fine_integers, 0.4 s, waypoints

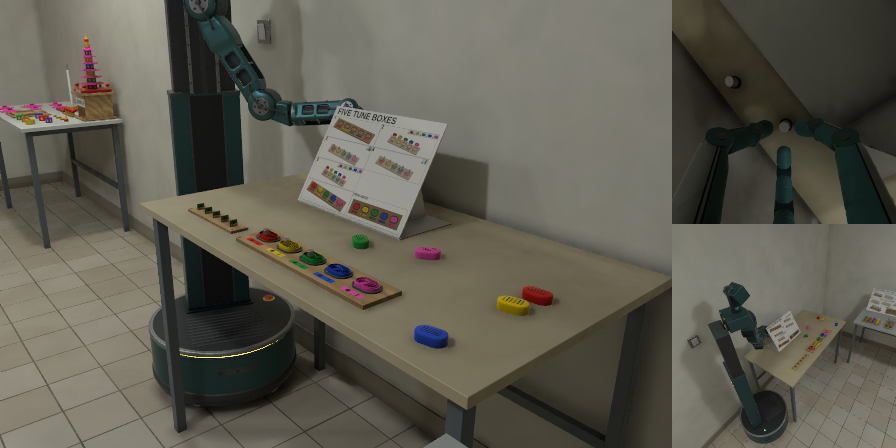R 433 443 45, 30 12 -95, -74 -59 -31, 30, tips 0 -24 153, 20 12 153, -20 12 153. Base. Camera 1983 -277 495, -89 32 -32, 34 94 0
43308,44287,4526,-25830,12655,-3189,3037,0,-2356,15275,2041,1178,15276,-2020,1166,15254,0,0,0

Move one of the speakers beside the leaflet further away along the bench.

44630,45114,2192,-25839,12720,-3212,3026,0,-2355,15280,1966,1162,15195,-2019,1150,15258,13,0,2
